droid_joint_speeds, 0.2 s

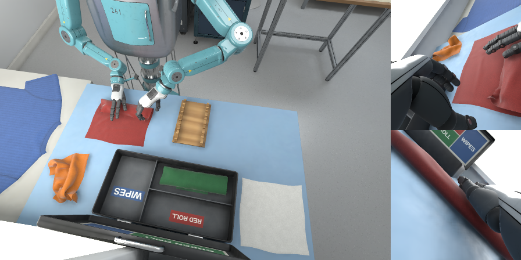R joints 13 21 -68 99 -49 -59 83, 397 -38 818, 47 6 -88, 87 12 47, 30, tips 56 104 74, 27 144 96, 4 153 102. L joints 56 54 -75 113 49 -40 20, 456 144 947, 10 -10 -99, -70 70 -14, 60, tips 15 -9 124, 22 -84 126, 4 -84 125. Torso joints 391. Base. Camera 894 385 1683, -46 -4 -89, -14 99 3

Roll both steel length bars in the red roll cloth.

[-0.03, -0.01, -0.01, -0.05, -0.07, 0.03, 0.07, 0.69, 0.000, 0.000, 0.000, 0.000, 0.000, 0.000, 0.000, 0.000, 0.000, 0.00, 0.00, 0.00, 0.00, 0.00, 0.00, 0.00, 0.38, 0.000, 0.000, 0.000, 0.000, 0.000, 0.000, 0.000, 0.000, 0.000, 0.000, 0.000, 0.000, 0.00]
